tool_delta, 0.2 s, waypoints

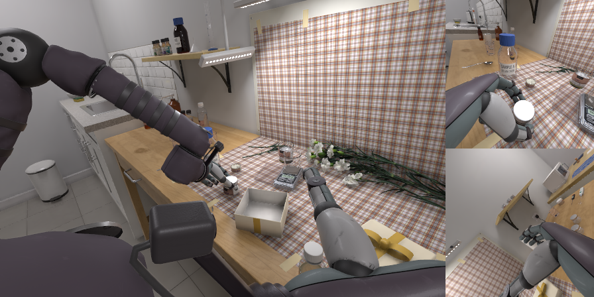R 134 138 175, 49 -2 87, 87 -2 -49, 114, tips 15 -24 137, 21 109 141, 4 109 141, -13 110 136, -28 111 118. L -31 413 631, 58 78 24, 38 0 -93, 48, tips 15 -9 140, 24 -71 141, 6 -72 141, -9 -32 70, -22 -32 63. Camera 451, -5 42 91, 99 13 0

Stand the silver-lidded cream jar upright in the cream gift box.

R500500500 L500500500500500500492t500497500i500506500m500505500r500500500l500500500
